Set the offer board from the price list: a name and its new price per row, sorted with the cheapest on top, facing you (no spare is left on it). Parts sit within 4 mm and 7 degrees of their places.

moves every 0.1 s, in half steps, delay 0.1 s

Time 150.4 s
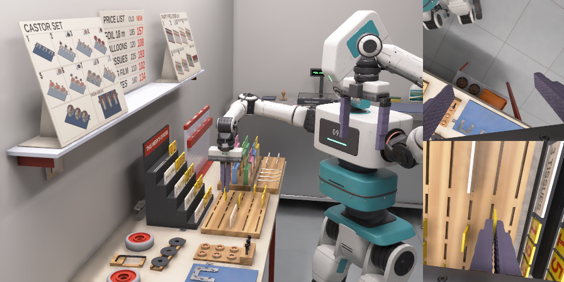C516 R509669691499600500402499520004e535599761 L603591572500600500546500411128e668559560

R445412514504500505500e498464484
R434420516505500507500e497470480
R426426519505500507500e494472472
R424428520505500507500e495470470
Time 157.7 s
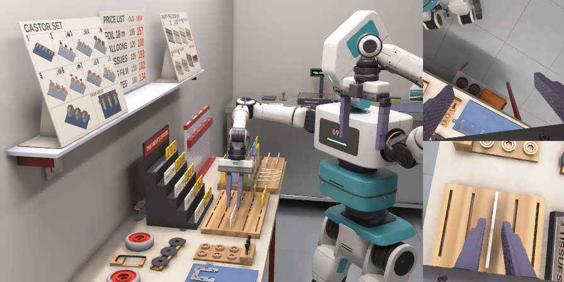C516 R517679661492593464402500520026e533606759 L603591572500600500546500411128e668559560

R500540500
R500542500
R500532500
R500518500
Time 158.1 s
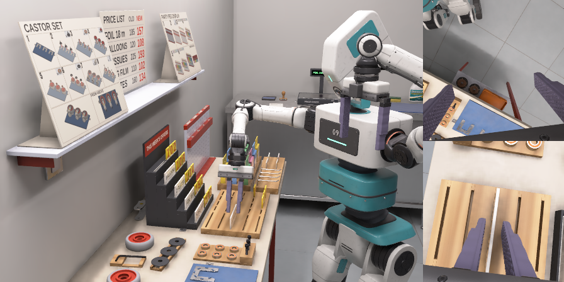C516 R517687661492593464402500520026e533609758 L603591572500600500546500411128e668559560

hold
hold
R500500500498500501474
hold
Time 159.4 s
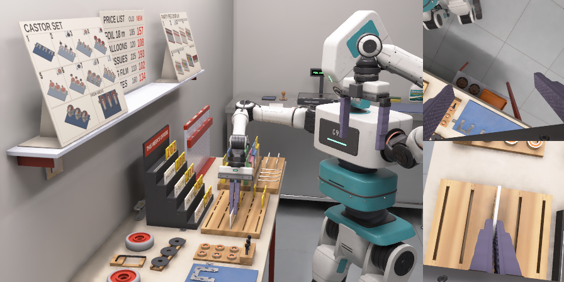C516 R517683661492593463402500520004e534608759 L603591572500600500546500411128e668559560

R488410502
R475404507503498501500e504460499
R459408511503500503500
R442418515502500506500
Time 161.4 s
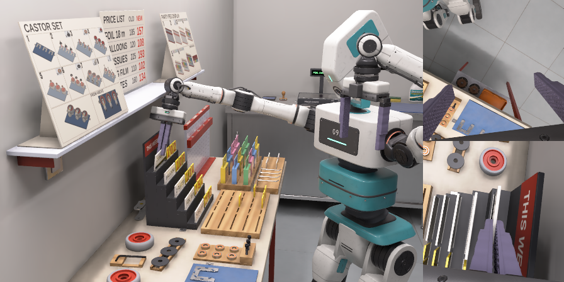C516 R448634681481593469403486520004e528592730 L603591572500600500546500411128e668559560

hold
R500502500
R502508499
R502514499
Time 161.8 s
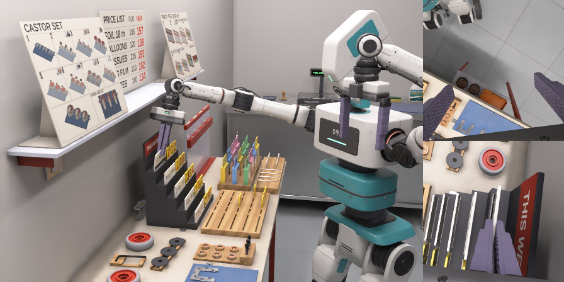C516 R448635681480593469403486520004e528592731 L603591572500600500546500411128e668559560

R505512496
R509508490500498500500
R505508492500498500500
R503510497497498499500
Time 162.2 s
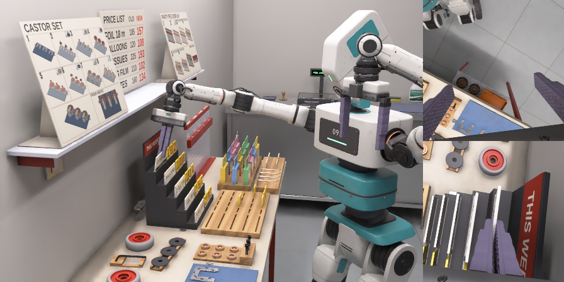C516 R449636680479593469403485520004e528593734 L603591572500600500546500411128e668559560

R500512500495498498500
R497512503495500498500
R499504503
hold
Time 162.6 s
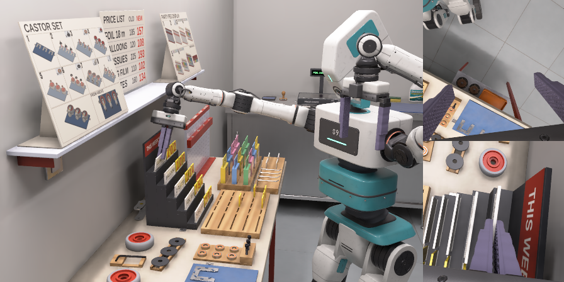C516 R448638681480592466403486520004e528595735 L603591572500600500546500411128e668559560

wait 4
R501500502
hold
hold
R501502502500500500522
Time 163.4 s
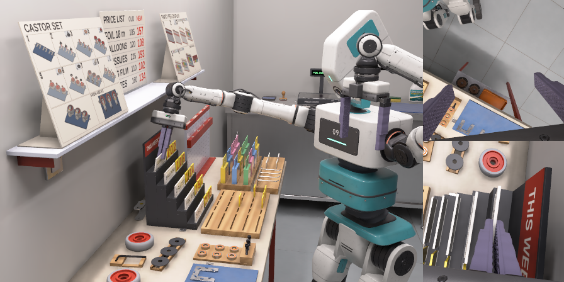C516 R448638681480592466403486520004e528595736 L603591572500600500546500411128e668559560

hold
hold
hold
hold
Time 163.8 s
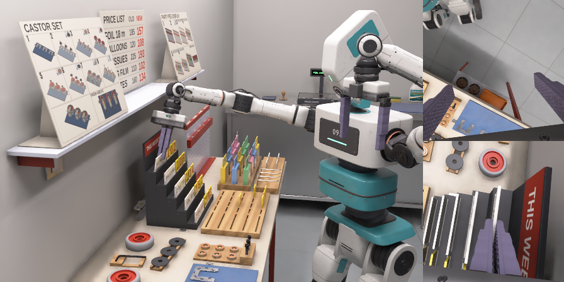C516 R449638681479592466403486520025e528595736 L603591572500600500546500411128e668559560

hold
hold
hold
hold
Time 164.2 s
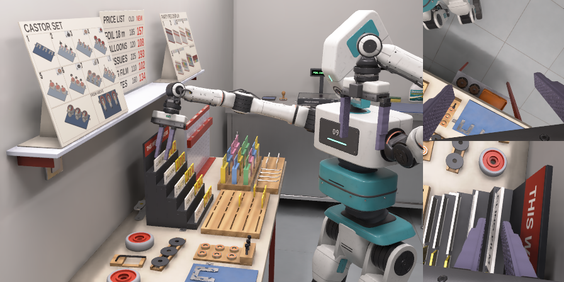C516 R449638681480592466403486520026e528595736 L603591572500600500546500411128e668559560

R500498500
hold
hold
R501498497
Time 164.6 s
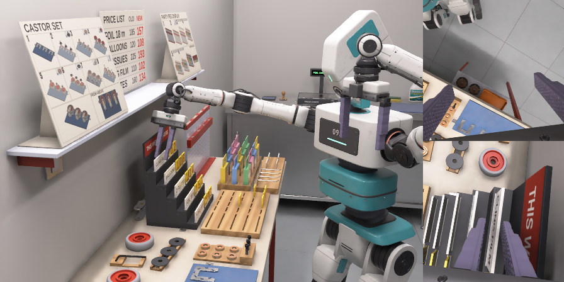C516 R449638681480592466403486520026e528595736 L603591572500600500546500411128e668559560

hold
hold
hold
R498486501
R498474501
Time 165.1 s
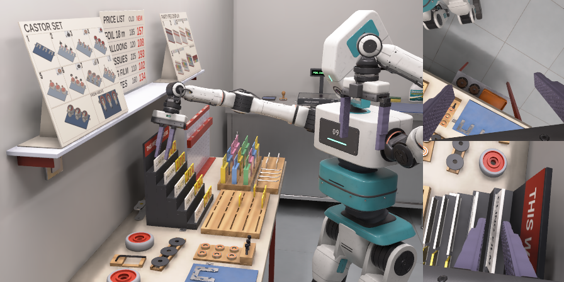C516 R449637681480592466403486520026e528594735 L603591572500600500546500411128e668559560

R498472501
R498478501
R498488501
R502494499
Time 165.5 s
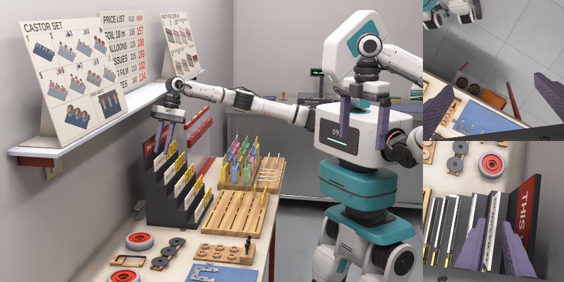C516 R448632681480592465403486520026e528592733 L603591572500600500546500411128e668559560

R522494496
R544494492500500500540e514492559
R570496493500500500540e519496578
R589500492500500500540
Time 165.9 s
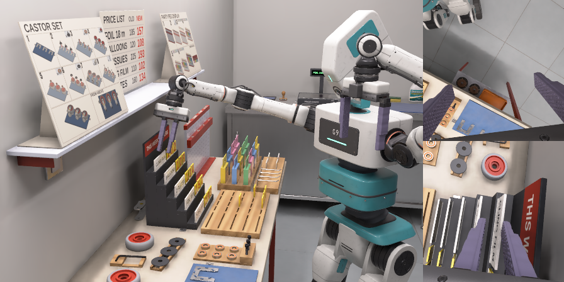C516 R455631680479592466403485520026e530591744 L603591572500600500546500411128e668559560

R601502496499500498540
R606502503499500498540
R607504507499498498540
R607504507499498498540
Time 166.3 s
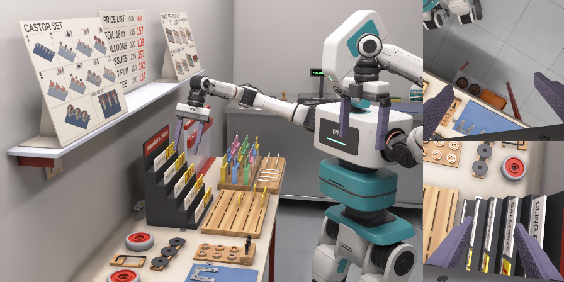C516 R477631679478591466403485520066e537593761 L603591572500600500546500411128e668559560

R607504507499500498540
R607504507501500497540
R605504507500498496524e527502537
R601504507
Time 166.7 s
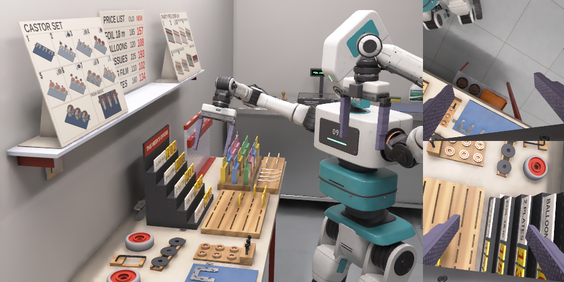C516 R501632681478591466403485520106e543595771 L603591572500600500546500411128e668559560

R586502506
R564502506
R535502502
R513500500
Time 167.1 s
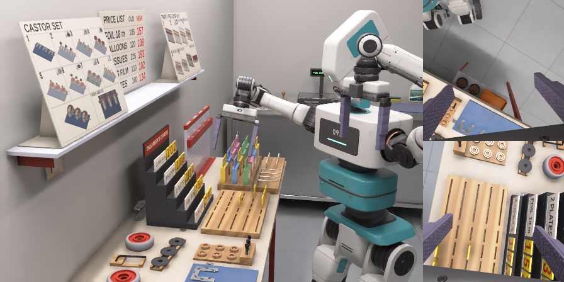C516 R518633682479591465403485520128e546596775 L603591572500600500546500411128e668559560

hold
R500498500500500500500
hold
hold
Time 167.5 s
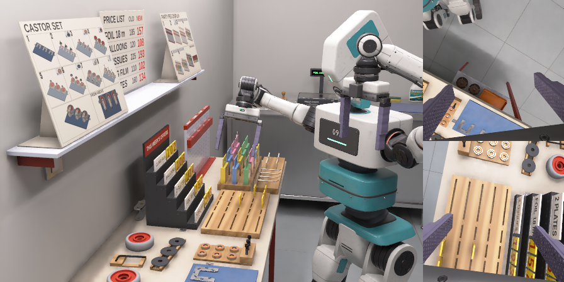C516 R519633682479592465403486520128e546596775 L603591572500600500546500411128e668559560

hold
hold
hold
R499502498
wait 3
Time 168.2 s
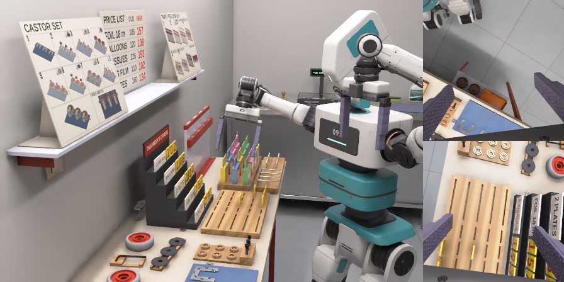C516 R518633682479592465403486520128e546596775 L603591572500600500546500411128e668559560

hold
hold
hold
hold
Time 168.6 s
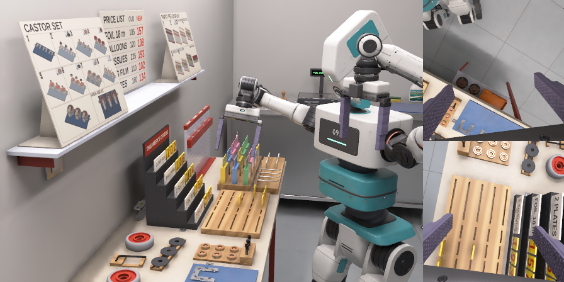C516 R518633682479592465403486520128e546596775 L603591572500600500546500411128e668559560

hold
hold
hold
hold
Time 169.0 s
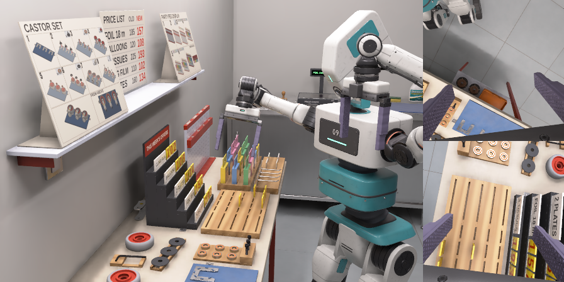C516 R518633682479592465403486520128e546596775 L603591572500600500546500411128e668559560

done
